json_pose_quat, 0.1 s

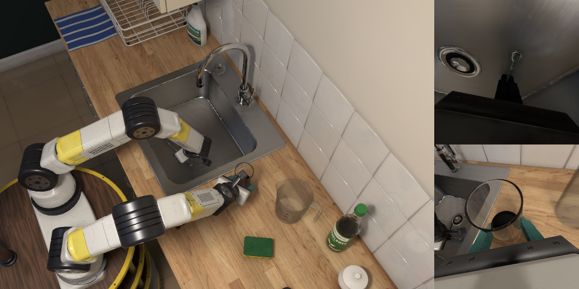R 675 -148 962, 57 34 -74, 51 -86 0, 61. L 569 179 758, -14 51 -85, -97 -26 0, 3. Camera 264 -692 2337, 25 45 -86, 88 -47 1
{"right": {"position": [0.675, -0.148, 0.962], "rotation": [0.096, -0.901, -0.245, -0.345], "gripper": 0.061}, "left": {"position": [0.569, 0.179, 0.758], "rotation": [0.166, -0.762, 0.586, 0.220], "gripper": 0.003}}

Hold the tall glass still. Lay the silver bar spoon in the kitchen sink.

{"right": {"gripper": 0.056}, "left": {"position": [0.569, 0.179, 0.757], "rotation": [0.166, -0.762, 0.586, 0.219], "gripper": 0.026}}
